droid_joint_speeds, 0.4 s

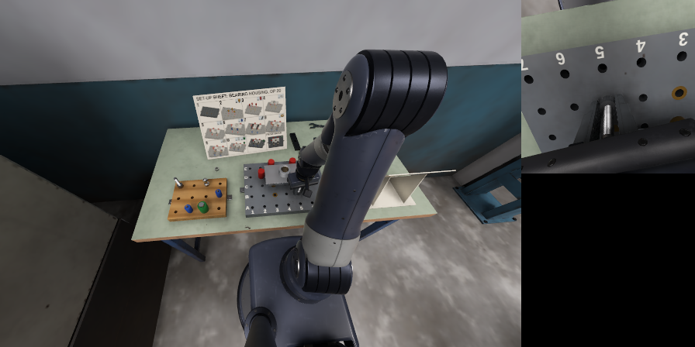R joints 8 29 119 0 32 163, 359 -45 46, 0 0 -100, -15 99 0, 23. Torso joints 530. Base. Head -5 55. Camera 12 147 695, 57 -5 -82, -8 -100 0

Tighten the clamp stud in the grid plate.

[0.00, 0.00, 0.00, 0.00, 0.00, 0.01, 0.66, 0.000, 0.000, 0.000, 0.000, 0.00, 0.00]
